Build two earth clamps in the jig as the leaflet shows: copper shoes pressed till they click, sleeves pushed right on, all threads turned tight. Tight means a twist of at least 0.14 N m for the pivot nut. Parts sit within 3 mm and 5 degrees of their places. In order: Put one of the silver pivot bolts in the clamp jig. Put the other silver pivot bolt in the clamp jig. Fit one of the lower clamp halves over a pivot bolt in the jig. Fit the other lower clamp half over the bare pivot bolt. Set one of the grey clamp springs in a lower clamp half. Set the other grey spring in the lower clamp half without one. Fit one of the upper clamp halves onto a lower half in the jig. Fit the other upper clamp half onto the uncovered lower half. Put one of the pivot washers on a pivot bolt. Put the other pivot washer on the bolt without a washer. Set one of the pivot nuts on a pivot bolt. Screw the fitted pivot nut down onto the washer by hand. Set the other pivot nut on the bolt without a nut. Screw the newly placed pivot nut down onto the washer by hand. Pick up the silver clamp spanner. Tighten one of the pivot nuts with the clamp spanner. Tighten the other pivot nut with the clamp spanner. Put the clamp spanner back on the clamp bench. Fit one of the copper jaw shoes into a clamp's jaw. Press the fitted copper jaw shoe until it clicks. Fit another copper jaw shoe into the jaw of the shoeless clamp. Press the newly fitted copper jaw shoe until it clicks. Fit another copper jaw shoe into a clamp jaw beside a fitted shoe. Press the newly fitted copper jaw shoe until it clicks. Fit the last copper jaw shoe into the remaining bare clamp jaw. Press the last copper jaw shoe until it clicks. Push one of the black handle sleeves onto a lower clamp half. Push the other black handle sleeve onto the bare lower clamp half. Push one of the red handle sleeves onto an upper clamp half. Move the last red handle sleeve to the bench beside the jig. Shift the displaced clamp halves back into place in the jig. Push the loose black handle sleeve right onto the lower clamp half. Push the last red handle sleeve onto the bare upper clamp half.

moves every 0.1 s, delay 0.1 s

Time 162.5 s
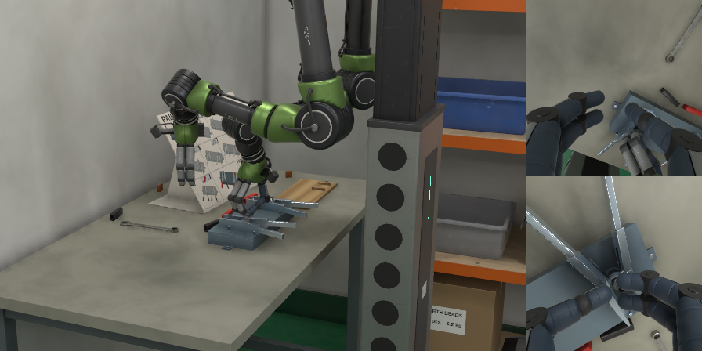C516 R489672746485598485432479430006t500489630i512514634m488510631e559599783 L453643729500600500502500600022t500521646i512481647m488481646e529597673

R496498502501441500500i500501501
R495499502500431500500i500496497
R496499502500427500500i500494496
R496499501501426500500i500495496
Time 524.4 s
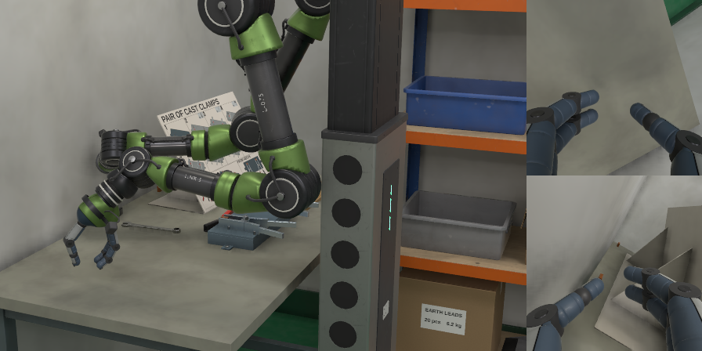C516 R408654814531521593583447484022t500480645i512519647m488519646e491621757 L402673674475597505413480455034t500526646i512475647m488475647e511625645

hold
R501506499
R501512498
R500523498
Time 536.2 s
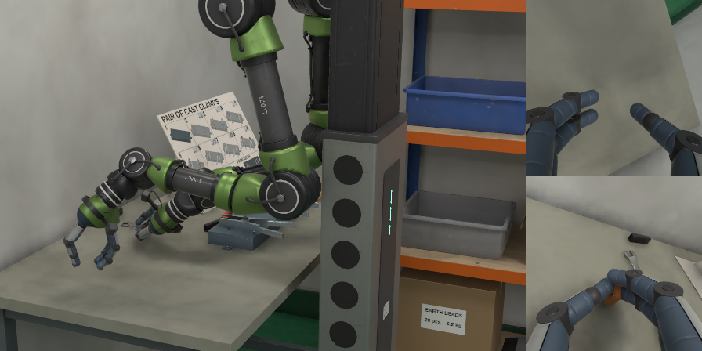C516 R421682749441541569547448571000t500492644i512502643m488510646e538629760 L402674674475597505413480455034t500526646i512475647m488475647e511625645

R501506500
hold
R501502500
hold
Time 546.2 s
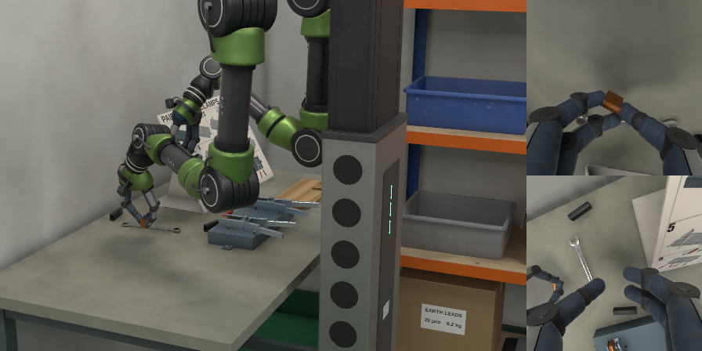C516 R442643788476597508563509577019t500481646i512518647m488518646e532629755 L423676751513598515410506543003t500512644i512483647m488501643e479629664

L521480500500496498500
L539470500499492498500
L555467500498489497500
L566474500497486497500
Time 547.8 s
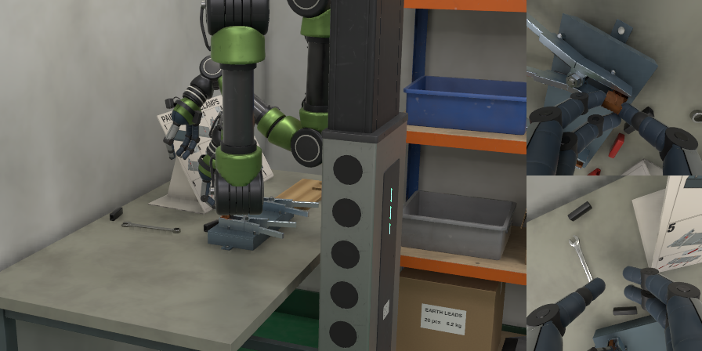C516 R442643788476597508563509577019t500481646i512518647m488518646e532629756 L474670751517598512402517505004t500513645i512483646m488501643e485629658

L500500502
L500500505500500501500
L500499507
L501499507500499502500
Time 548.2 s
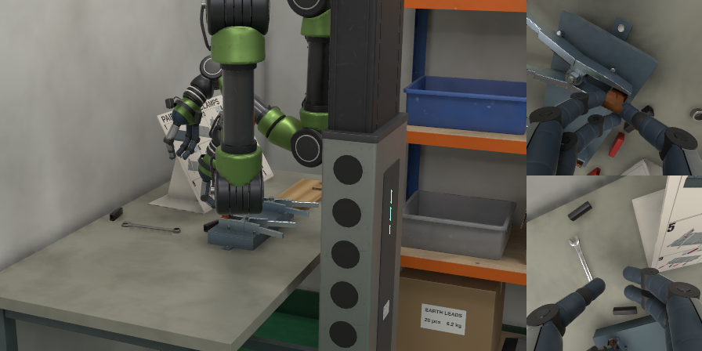C516 R442643787476597508563509577019t500481646i512518647m488518646e532629756 L474670752517598512401516505004t500513645i512483646m488501643e485629660

L501500505
hold
hold
hold
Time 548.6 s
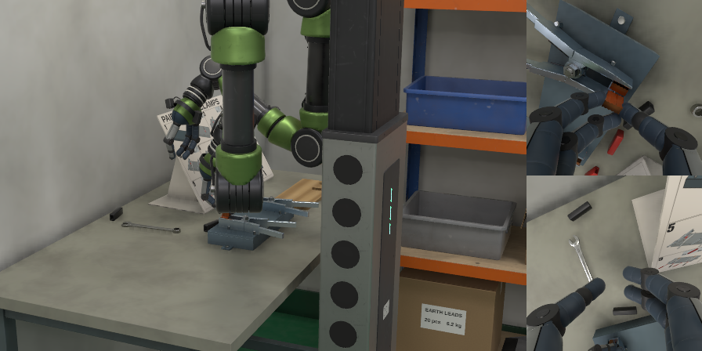C516 R442643788476597508563509577019t500481646i512518647m488518646e532629756 L474670753515598512401515505004t500513645i512483646m488501643e485629661

L501499499502500501500
L501500498503500502500
L501500497504499503500
hold
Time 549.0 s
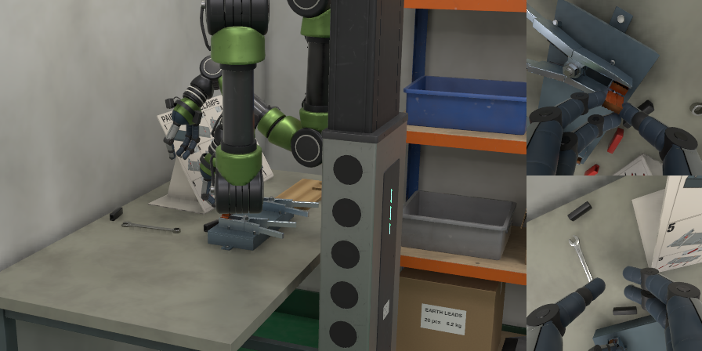C516 R442643788476597508563509577019t500481646i512518647m488518646e532629756 L474670753513598515401513505004t500513645i512483646m488501643e485629659

L501501498502499502500
L501501499
L501502500
L501502500
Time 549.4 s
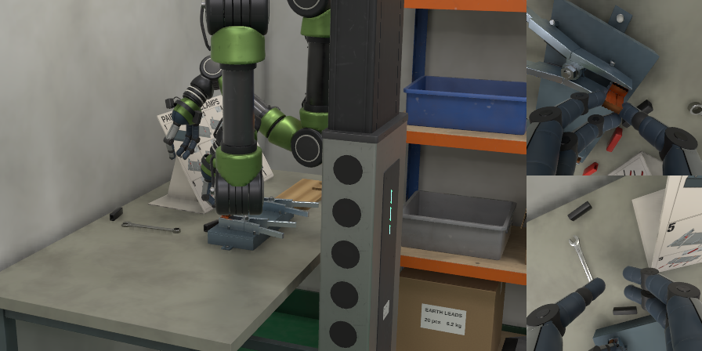C516 R442643788476597508563509577019t500481646i512518647m488518646e532629756 L474670753512598517401511504004t500513645i512483646m488501643e485629658

L501503500
hold
L501501499
hold
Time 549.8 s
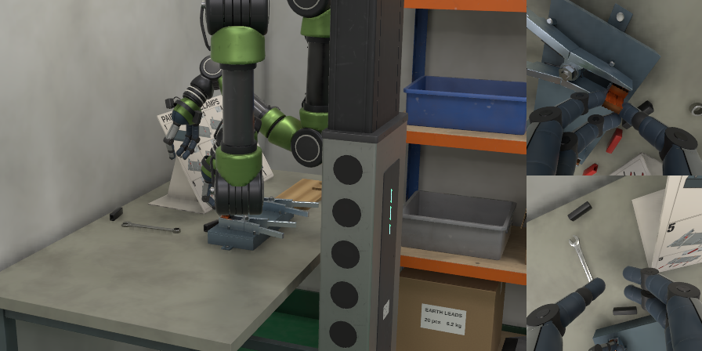C516 R442643788476597508563509577019t500481646i512518647m488518646e532629756 L474671753512598517401511504004t500513645i512483646m488501643e485629658

hold
L501500499t500496499i500508498
Lt500501500i500501500
Lt500501500i500498500m500498500
Lt500503500i500497500m500497501
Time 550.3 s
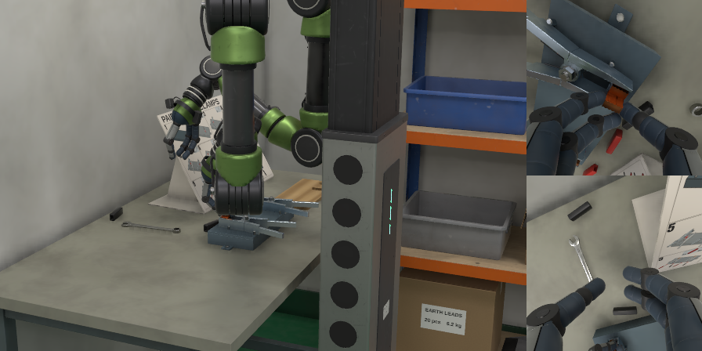C516 R442643788476597508563509577019t500481646i512518647m488518646e532629756 L474671753512598517401511504006t500515645i512483647m488501642e485629658

Lt500503500i500496500m500495501
Lt500508500i500491500m500486502
Lt500508500i500488500m500481503
Li500489500m500482503
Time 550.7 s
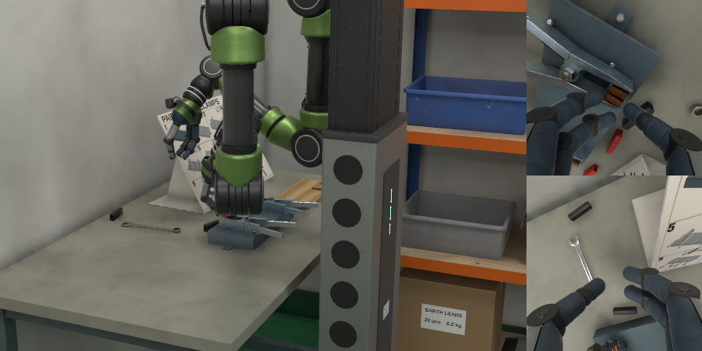C516 R442643788476597508563509577019t500481646i512518647m488518646e532629756 L474671753512598517401511504022t500522645i512475646m488489644e485629658

Lm500488502
Li500499500m500493501
L500496499i500502500
L500489499500498500500
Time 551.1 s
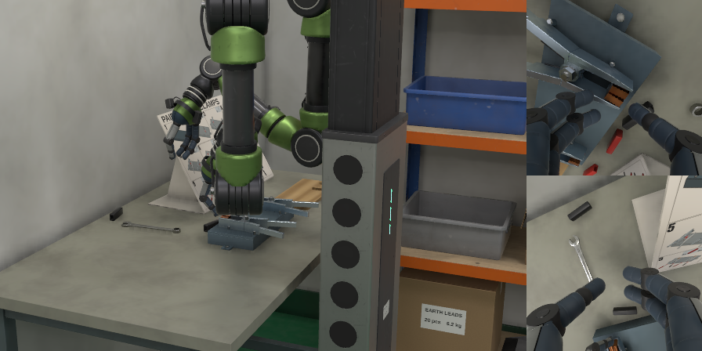C516 R442643788476597508563509577019t500481646i512518647m488518646e532629756 L474671753512598517401511504033t500525645i512471646m488477646e485629658

L500486499500490498500i500503500
L500489499500478496500i500504500
L500493499503466494500i500504500
L499496499508456492500
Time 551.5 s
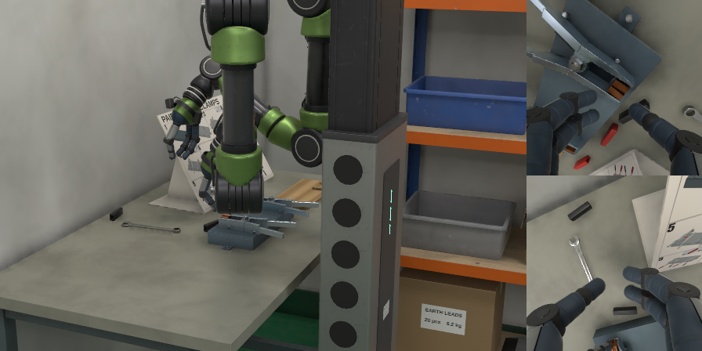C516 R442643788476597508563509577019t500481646i512518647m488518646e532629756 L474667753512597522404517477032t500525645i512475646m488477646e485629661

L498496499513451489500
L497495498518449486500
L496494498520448483500
L497494498520448480500
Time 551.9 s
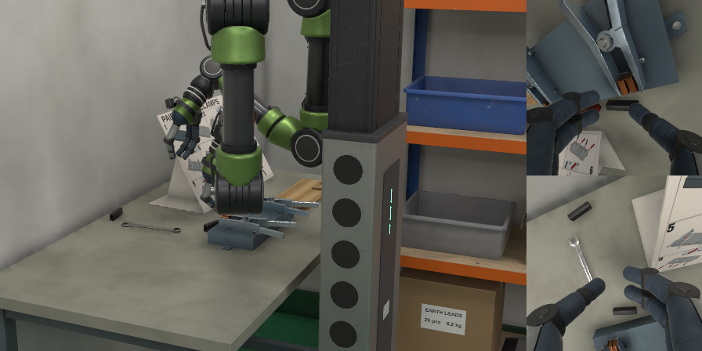C516 R442643788476597508563509577019t500481646i512518647m488518646e532629756 L473666754508590543431536438031t500525645i512476646m488477646e485629657

L498495499517447477500
L499496499514447473500
L501498499510447470500
L502499499506446468500
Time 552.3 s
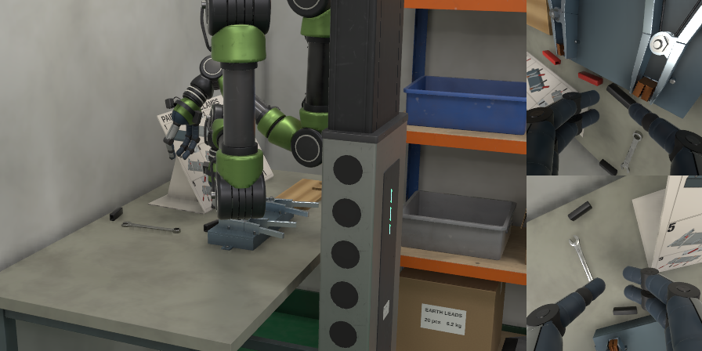C516 R442643787476597508563509577019t500481646i512518647m488518646e532629756 L473664754500579561492561421031t500525645i512476646m488477646e485629651

L503500499500446467500
L503501499495445466500
L503502499490445466500
L504503499486445466500
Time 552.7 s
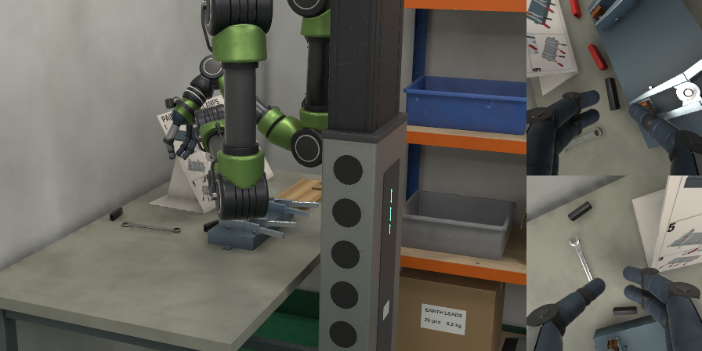C516 R442643787476597508563509577019t500481646i512518647m488518646e532629756 L473665754493583556563547438031t500525645i512476646m488477646e486629652

L504503499483444468500
L504503499481443471500
L504503498480442475500
L504503498480441478500
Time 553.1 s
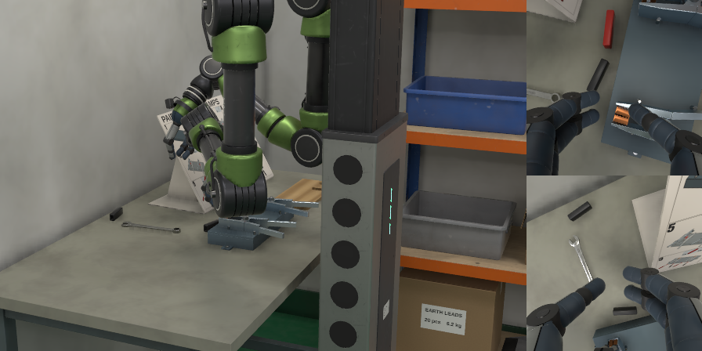C516 R442643788476597508563509577019t500481646i512518647m488518646e532629756 L474666754494595531599510489031t500525645i512476646m488477646e484629657

L504503498481441482500
L503502499483441486500
L503501499486442490500
L502501499489443493500
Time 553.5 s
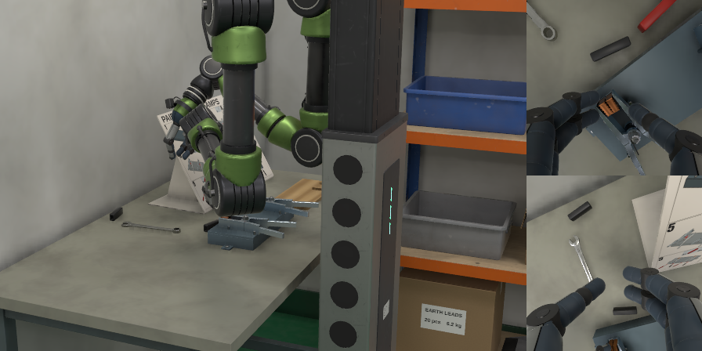C516 R442643788476597508563509577019t500481646i512518647m488518646e532629755 L475667753499600507584497555031t500525645i512476646m488477646e484629658

L502501499493451496500
L502502499497465499500
L501502499499479500500
hold
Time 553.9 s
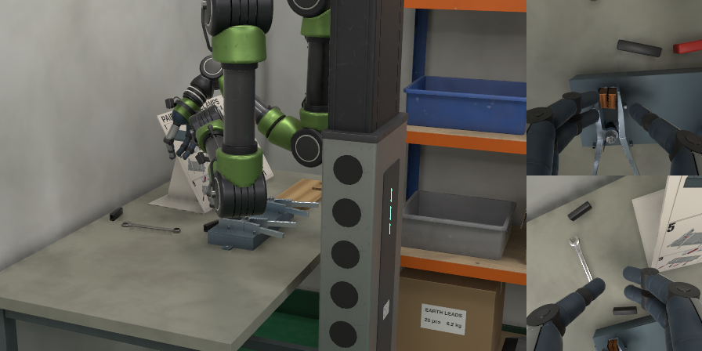C516 R442643787476597508563509577019t500481646i512518647m488518646e532629756 L475668753500600500550500587031t500525645i512476646m488477646e485629655

hold
hold
hold
L502501501
L504501503500501500500
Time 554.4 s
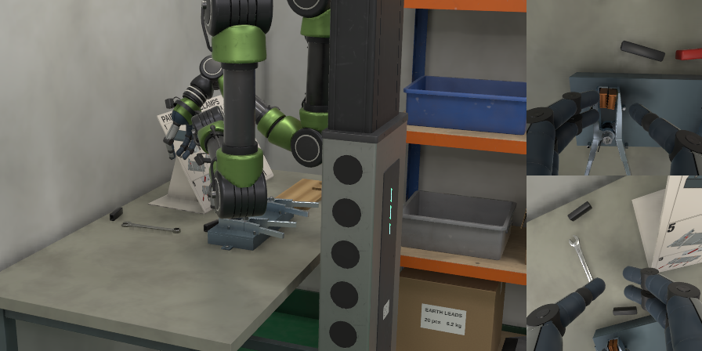C516 R442643788476597508563509577019t500481646i512518647m488518646e532629756 L475668753500600500547500588031t500525645i512476646m488477646e485629654

L507503507499502500500
L508503511499502501500
L508503511499502501500
L506503509
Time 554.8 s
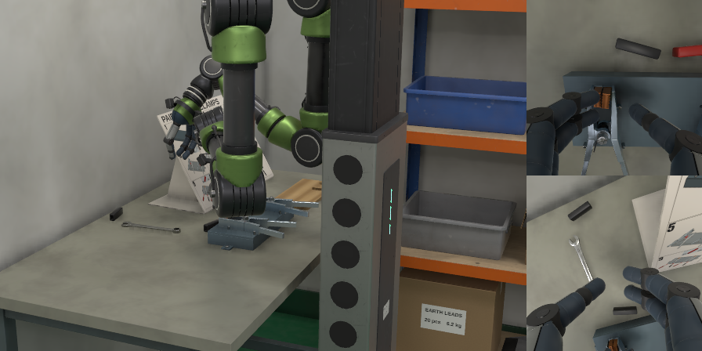C516 R442643787476597508563509577019t500481646i512518647m488518646e532629756 L477669755500600499549501587031t500525645i512476646m488477646e484629658

L504503504500501500500
L502503501
L501503500
L500503499
